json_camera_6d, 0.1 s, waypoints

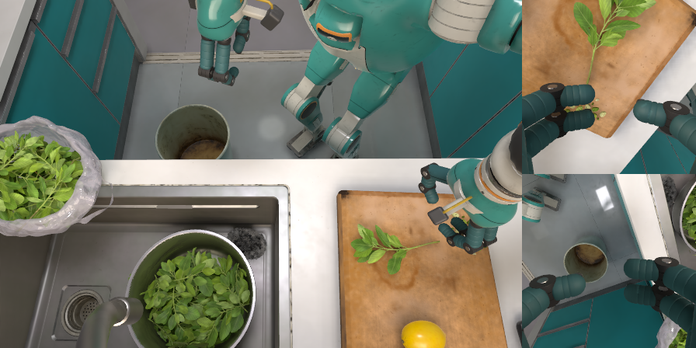R -45 -176 541, 4 37 93, -35 87 -34, 30, tips 0 -28 130, 12 20 131, -12 20 131. L 283 66 533, 2 39 92, -41 -84 36, 30, tips 0 28 129, 12 -19 131, -12 -19 131. Camera 1481, -4 -37 -93
{"right": {"position": [-0.045, -0.176, 0.541], "rotation": [0.935, 0.311, -0.169, -0.351, 0.874, -0.337], "gripper": 0.030, "thumb": [0.000, -0.028, 0.130], "index": [0.012, 0.020, 0.131], "middle": [-0.012, 0.020, 0.131]}, "left": {"position": [0.283, 0.066, 0.533], "rotation": [-0.910, 0.389, -0.140, -0.413, -0.836, 0.361], "gripper": 0.030, "thumb": [0.000, 0.028, 0.129], "index": [0.012, -0.019, 0.131], "middle": [-0.012, -0.019, 0.131]}}

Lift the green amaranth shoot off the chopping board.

{"right": {"position": [-0.045, -0.170, 0.539], "rotation": [0.832, 0.500, -0.239, -0.553, 0.781, -0.290], "gripper": 0.022, "thumb": [0.000, -0.022, 0.128], "index": [0.012, 0.018, 0.130], "middle": [-0.012, 0.018, 0.130]}, "left": {"position": [0.293, 0.091, 0.544], "rotation": [-0.931, 0.345, -0.121, -0.365, -0.856, 0.367], "gripper": 0.020, "thumb": [0.000, 0.020, 0.129], "index": [0.012, -0.017, 0.131], "middle": [-0.012, -0.017, 0.131]}}
